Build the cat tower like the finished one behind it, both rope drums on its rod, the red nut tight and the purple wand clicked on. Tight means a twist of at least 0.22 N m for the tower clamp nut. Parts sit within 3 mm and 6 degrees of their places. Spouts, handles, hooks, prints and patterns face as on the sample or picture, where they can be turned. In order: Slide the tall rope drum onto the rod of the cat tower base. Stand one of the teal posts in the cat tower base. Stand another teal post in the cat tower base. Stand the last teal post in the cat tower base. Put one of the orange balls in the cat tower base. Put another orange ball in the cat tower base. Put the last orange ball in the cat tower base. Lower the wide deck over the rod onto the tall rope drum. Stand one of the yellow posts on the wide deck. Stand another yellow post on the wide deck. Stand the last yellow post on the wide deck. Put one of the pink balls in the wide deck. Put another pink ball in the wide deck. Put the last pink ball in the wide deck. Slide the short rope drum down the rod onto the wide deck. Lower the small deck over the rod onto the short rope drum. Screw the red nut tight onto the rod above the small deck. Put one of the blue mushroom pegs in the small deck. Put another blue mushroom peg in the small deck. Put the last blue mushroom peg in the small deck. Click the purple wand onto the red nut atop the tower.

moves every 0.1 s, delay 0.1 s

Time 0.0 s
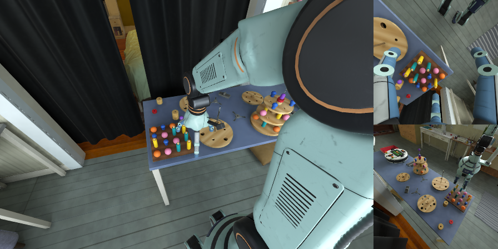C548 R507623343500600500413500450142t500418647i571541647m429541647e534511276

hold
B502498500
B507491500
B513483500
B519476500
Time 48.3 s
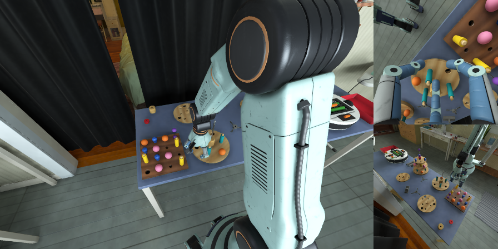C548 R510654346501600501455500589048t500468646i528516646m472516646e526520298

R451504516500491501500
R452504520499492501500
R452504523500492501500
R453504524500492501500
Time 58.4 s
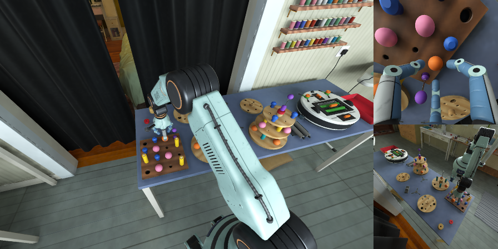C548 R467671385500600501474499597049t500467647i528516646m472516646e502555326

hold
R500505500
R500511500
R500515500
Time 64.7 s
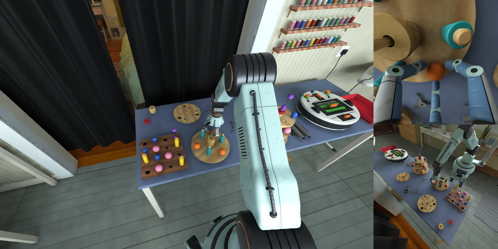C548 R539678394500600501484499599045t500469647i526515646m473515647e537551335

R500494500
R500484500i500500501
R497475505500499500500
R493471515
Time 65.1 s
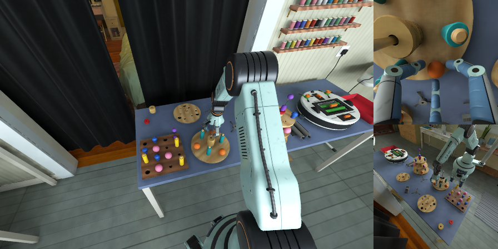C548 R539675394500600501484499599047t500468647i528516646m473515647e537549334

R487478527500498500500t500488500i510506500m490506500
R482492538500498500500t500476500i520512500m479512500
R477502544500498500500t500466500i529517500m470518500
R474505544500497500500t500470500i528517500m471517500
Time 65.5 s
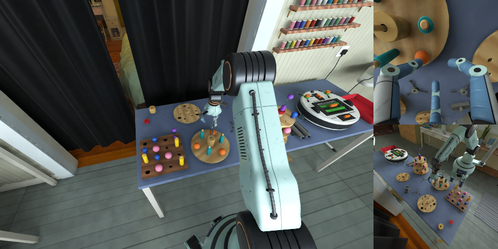C548 R534666406500600501481499598066t500458647i535520647m465520647e535552335

R469505540t500480499i519511499m481511499
R463505534501498500500
R458506526501497501500
R455508516501497501500t500499500
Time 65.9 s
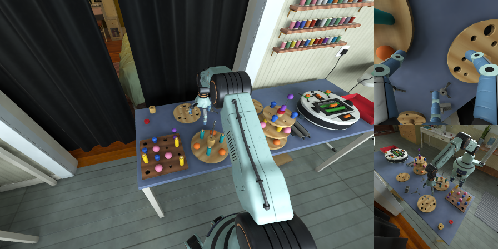C548 R521668423500600500477500597128t500428647i562536647m437536647e529570344

R463512508
R479518503501499500500
R493516501
R499508500
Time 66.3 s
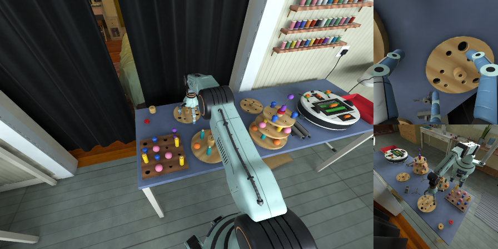C548 R506673427500600500475500597130t500427647i563536647m437536647e522583346

hold
hold
hold
R500506500500499500500
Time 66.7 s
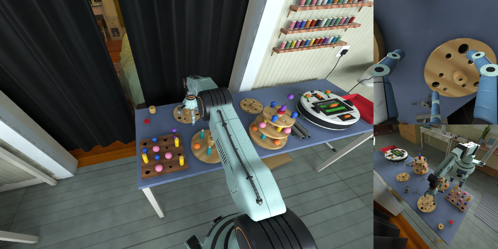C548 R505675427500600501474499597130t500427647i563536647m437536647e522584346

R500512500
R500515501
R500515501
R500513500
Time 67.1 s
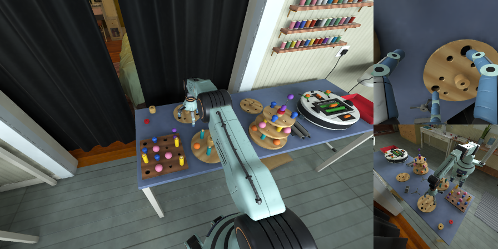C548 R505680427500600501474499596130t500427647i563536647m437536647e522587347

R500511499
R500506500
hold
hold
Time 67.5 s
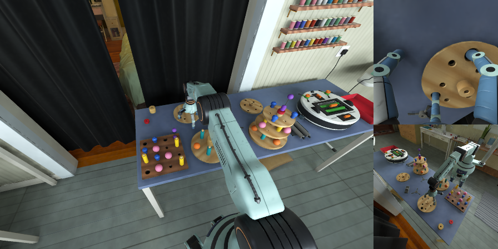C548 R505684427500600501474499596130t500427647i563536647m437536647e522590347

Rt500506500i496498500m505498500
hold
Ri496498500m504498500
Rt500502500i496498500m500499500
Rt500501500i501500500
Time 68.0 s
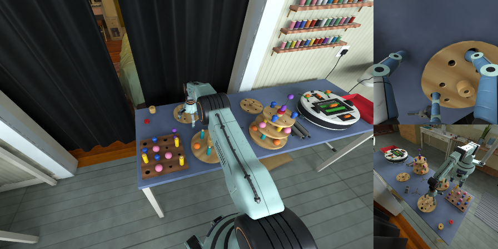C548 R505684427500600501474499596121t500432647i559534647m440535646e522590347

Rt500502500i501500500
Rt500503500
Rt500503500
Rt500503500
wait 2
Rt500501500
Rt500500501i495497501m506497501
Rt500516501i475486501m526485501
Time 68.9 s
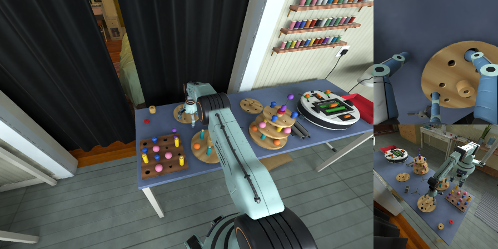C548 R505684427500600501474499596118t500437647i560534647m440534646e522590347

Rt500534497i453473493m548473493
Rt500545490i439466481m561466481
Ri439472480m561472480
Rt500524492
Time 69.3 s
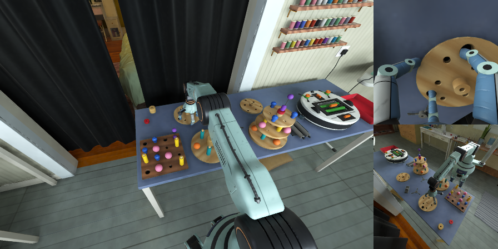C548 R505684427500600501474499596091t500460646i557523647m444522647e522590347

Ri439475480m560476480
hold
Rm560477480
Ri438476480
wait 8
Rm561478480
hold
hold
R500497500
R500494500
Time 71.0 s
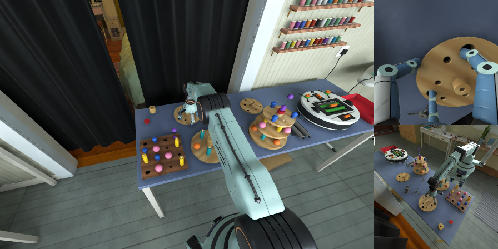C548 R505684427500600501474499596091t500460646i557523647m444522647e522590347

R500493500
R500493500
R500494500
Rt500523493i438477480
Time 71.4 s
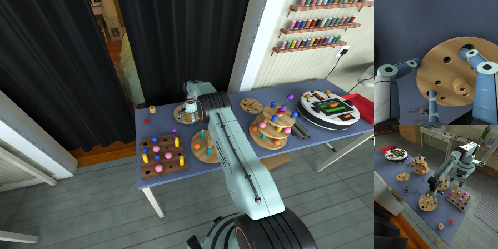C548 R505682427500600501474499596091t500460646i557523647m444522647e522589347

hold
hold
R500491500
R500482500
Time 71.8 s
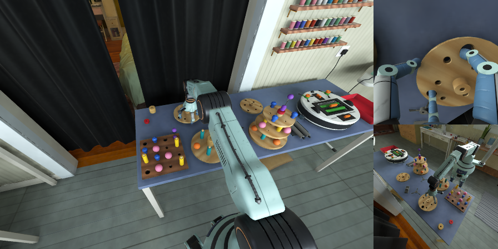C548 R505681427500600500474500596091t500460646i557523647m444522647e522588347

R500471500
R500462500i437478480m562479480
R501454499
R502450497
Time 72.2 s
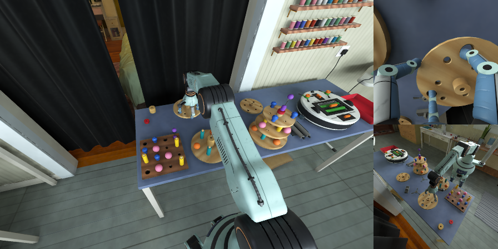C548 R505667427500600501474499596091t500461646i557523647m444522647e522580345

R504448492501501500500
R506450486
R509451480
R513455474
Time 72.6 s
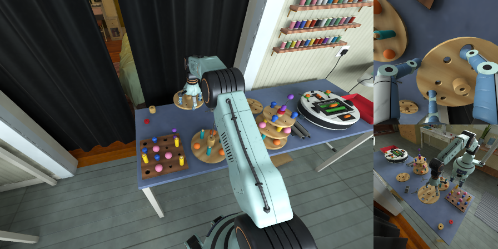C548 R507645422500600502474498597091t500461646i557523647m444522647e524564340

R516462468
R518468463
R520475459
R522481456500500500500
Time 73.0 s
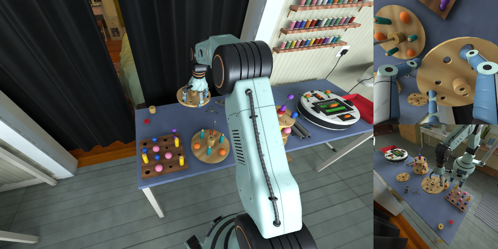C548 R514629408500600502474498597091t500461646i557523647m444522647e527542327

R523486453
R523490453500501500500
R522491453
R522492453
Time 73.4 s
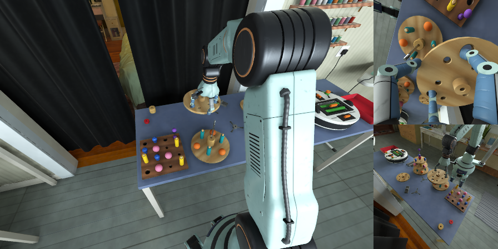C548 R524624387499600503475497597091t500461646i557523647m444522647e532526309

R523492453t500522493i437478479m562480479
R523494454
R520499460
R515504469
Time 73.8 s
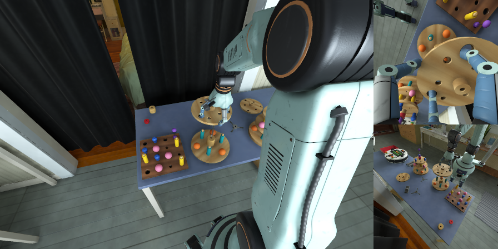C548 R534621367499600503475497597091t500461646i557523647m444522647e536516292

R509510482
R504513492
R501509498t500521494
hold
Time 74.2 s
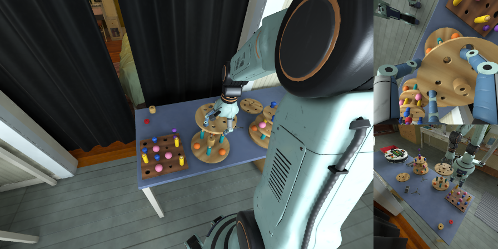C548 R537626360500600502475498597091t500461646i557523647m444522647e537514286

hold
hold
R500504500
R500509500501501500500
R500512500
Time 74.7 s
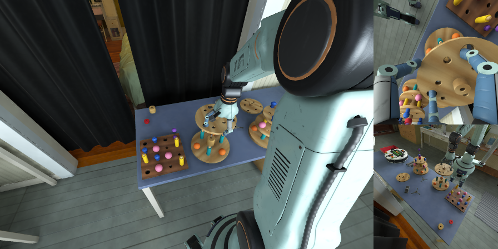C548 R537627360500600502475498597091t500461646i557523647m444522647e537514287

R500512500
R500516500i436479480
R500522500
R500529500t500520495m563480479
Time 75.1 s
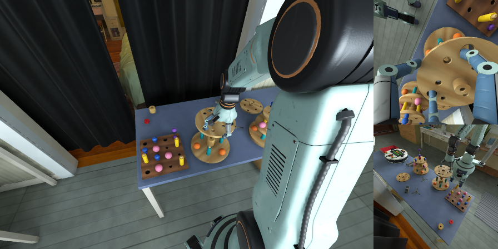C548 R537633360500600502476498597091t500461646i557523647m444522647e536516291

R500534500
R500537500
R500535500
R500530500
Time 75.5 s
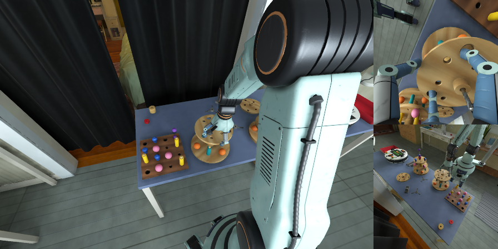C548 R538648360500600502476498597091t500461646i557523647m444522647e536520301

R500524500i437480480
R500517500i436480480
R500512500
R500510500
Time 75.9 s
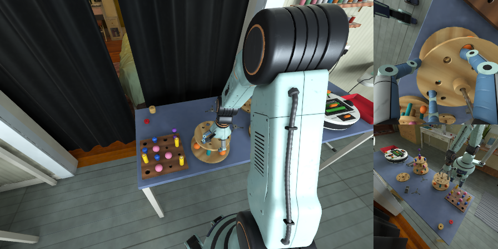C548 R538659360500600502476498597091t500461646i557523647m444522647e536525309

R500509500
R500505500
hold
hold
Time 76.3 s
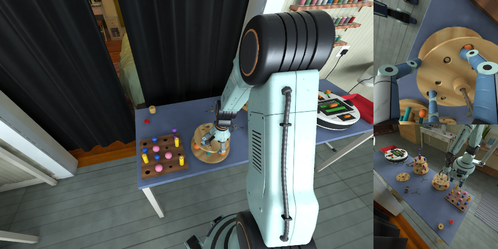C548 R538663360500600502476498597091t500461646i557523647m444522647e535527311

R500500498t500517496i440482483m559483483
R501499497t500510498i447487489m551487489
R501499496t500502500i456492494m543493494
R501500495t500494502i465498498m534498498
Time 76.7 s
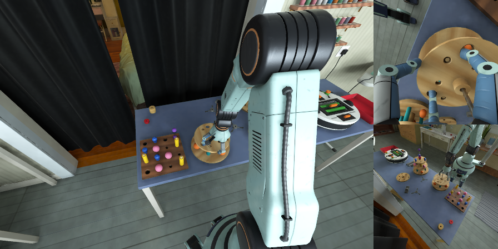C548 R538663359500600503476497597091t500461646i557523647m444523647e536527311

R501500495t500486502i474503500m524503500
Rt500485501i488501501m511501501
Rt500486500i493502501m507502501
Rt500490499i495501500m505501500
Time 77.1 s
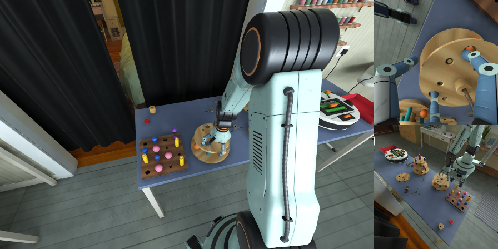C548 R538663358500600503476497597103t500449648i558529647m443529648e536526311

Rt500492499i496502500m504502500
Rt500495499i497502500m503502500
Rt500496500m502502500
R501500498t500496500i499502500m501502500
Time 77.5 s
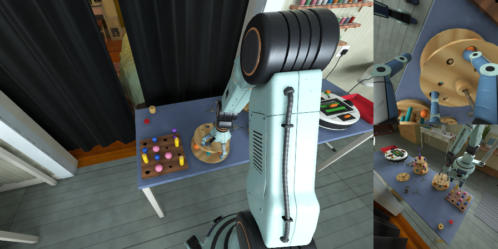C548 R538663358500600503476497597113t500438647i559531647m442531647e536526311

R501499497t500492500i502504500m497504500
R501499497t500491500i504505500m495504500
Ri504504500m495504500
Ri503502500
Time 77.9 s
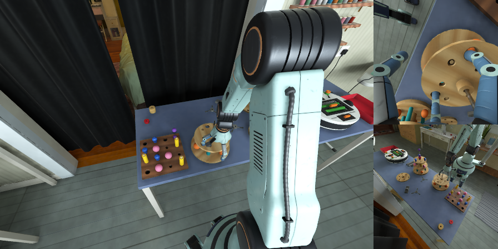C548 R538663357500600503476497597124t500431647i561535647m439535647e536526310

Rm499501500
R500499500t500499500
R500494500
R500488500
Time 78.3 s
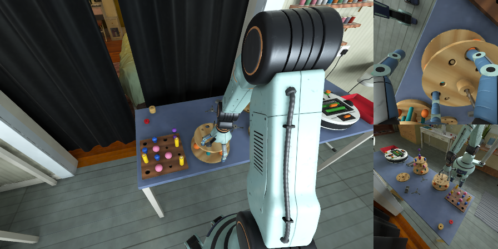C548 R538662357500600503476497597131t500427647i564537647m436537647e536526310

R500479500
R496473500
R480478498
R463488496t500506500i495497500m504497500
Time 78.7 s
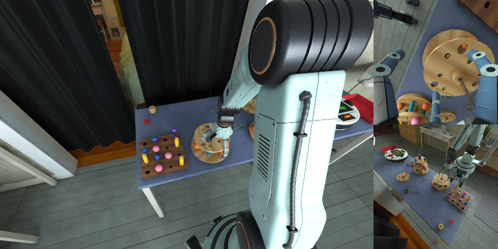C548 R536653357500600503476497597132t500426647i564537647m436537647e536522303

R454498496t500512500i490494500m509494500
R450504496i490494500m509494500
R449506496499499501500t500508500i490494500m509495500
R449506495i490494500m510495500
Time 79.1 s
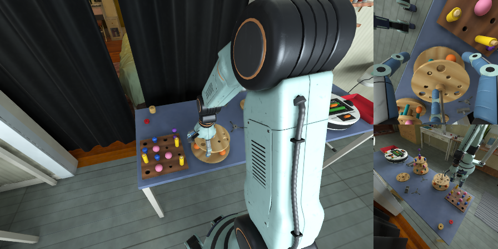C548 R516652355500600503476497597111t500437647i555532647m444532647e529521301

R450507495t500504500i490494500m510495500
R449507495t500505500i490494500m510495500
R449506495t500507500i490494500m510494500
R450506495t500508500i490494500m510494500
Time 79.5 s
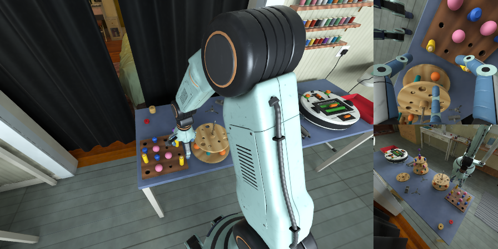C548 R493655353500600502476498597090t500442647i543525647m455526647e520524303

R450507495t500509500i490494500m510494500
R450507496499499501500t500508500i490494500m510494500
R450506496t500511500i489494500m511494500
R449506495t500512500i489494500m511493500
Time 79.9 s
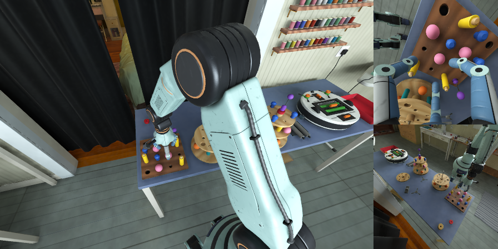C548 R471658351500600501475499597065t500453647i532518647m467519647e509530305

R451506495t500512500i495497500m505497500
R453506496t500513500i496497500m505497500
R462505496t500504499i498499499m503498499
R474504497i497498499m504497499
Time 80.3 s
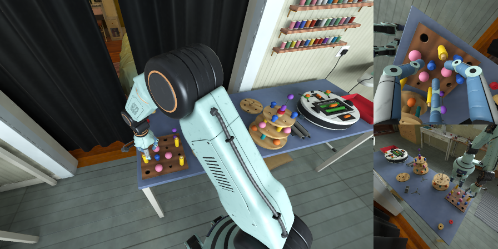C548 R450660349500600501475499597043t500468647i524514647m475514647e498537306

R487502499t500505500i499499500m502499500
R496500500t500503500m501499500
hold
R501500500499500500500t500503500m500501500
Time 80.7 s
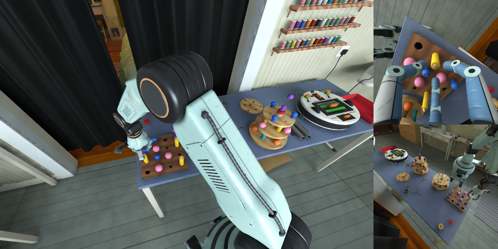C548 R444661349499600501475499597038t500471647i523513647m478513647e494540306

Rt500502500i499499500m501500500
R500500500500500500500
Rt500501500i500501500m499500500
R500501500i500501500m499500500
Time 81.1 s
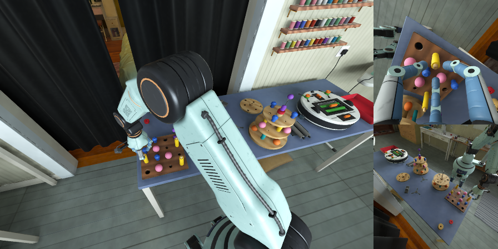C548 R445661349499600500475500597035t500473647i522512647m478513647e494540306

R500506500
R500511500
R500514501500499500500
R500514501
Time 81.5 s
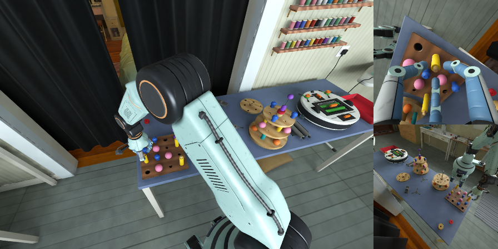C548 R445664348499600500475500597036t500474647i522513647m477513647e493541307

R500513500
R501510500
R500505500
hold
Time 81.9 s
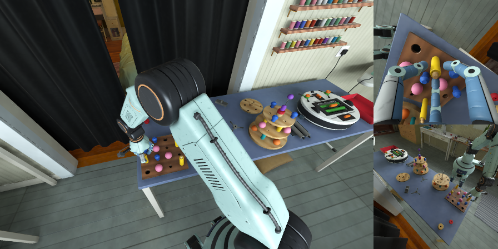C548 R445669349499600500474500597036t500474647i522513647m477513647e491544308

hold
Rt500505500i496497500m505498500
hold
Rt500505500i496497500m505498500
Rt500505500i495497500m505497500
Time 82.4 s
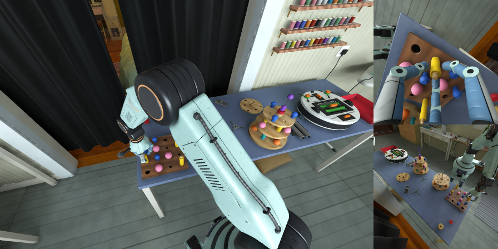C548 R445669349499600500474499597030t500477647i520511647m480512647e491545309

Rt500505500i495498500m504497500
Rt500505500i495498500m504497500
Rt500505500i495497500m505497500
Rt500503499i496497498m504498498
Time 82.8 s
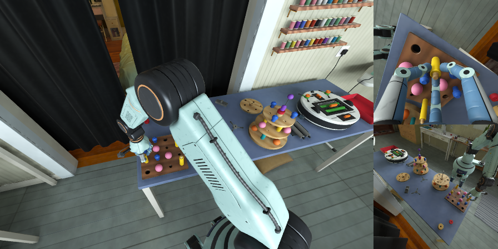C548 R445669349499600500474499597020t500482647i515509647m484509647e491545309

Rt500507496i490494494m510494494
Rt500512493i485491490m516491490
Rt500513493i484491490m517490490
R500494500i485491491m516491491
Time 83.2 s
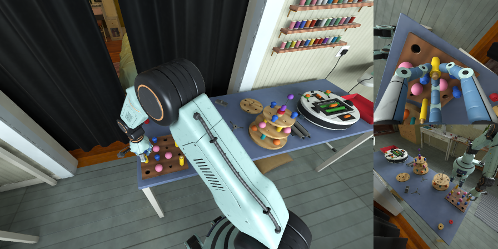C548 R445669349499600500474499597017t500483646i514508646m485508646e491545309

R500487500
R501480500
R504476501
R518475506
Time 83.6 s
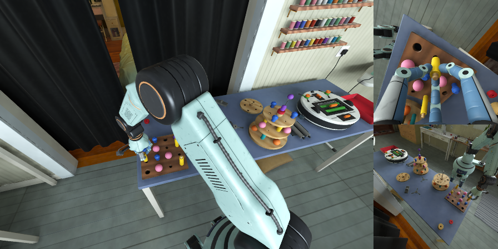C548 R445664349499600500474499597016t500484646i513508646m486508646e493542307

R534476511500499500500
R545480513500498500500
R548485514
R549486515500499499500
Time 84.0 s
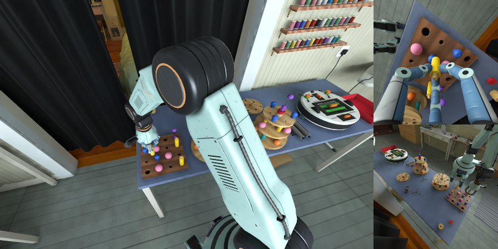C548 R458654353499600501472499596016t500484646i513508646m486508646e503533305

R548486516500499499500
R549487516500498499500
R549487515
R549486515500499499500i486490492m517492491
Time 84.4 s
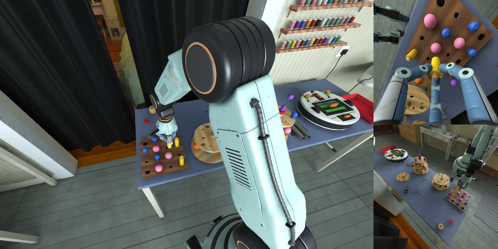C548 R480648359499600501470499596016t500484646i513508646m486508646e514527304

R549486515500499499500
R549487515500498499500
R549487516
R549488516500499500500
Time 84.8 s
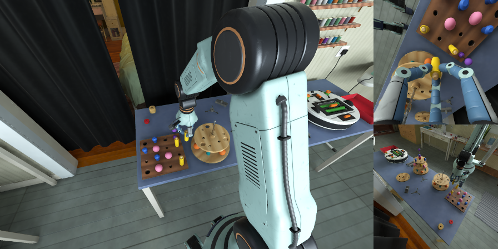C548 R501642366499600501468499595016t500484646i514508646m486508646e524523303

R546492515500499500500
R532504510500499499500
R515515504
R505512502
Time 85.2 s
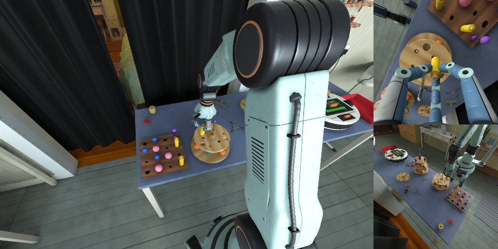C548 R520640372499600501467499594016t500484646i514508646m486508646e530523304

hold
hold
hold
hold
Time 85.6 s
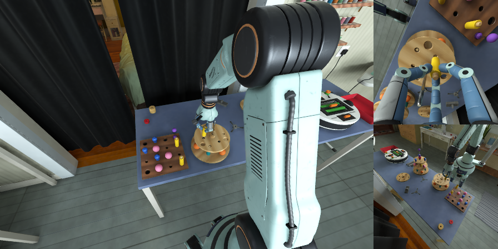C548 R522643372499600501467499594016t500484646i514508646m486508646e531524306

R499504499
R499509499
R499510500
R500509500
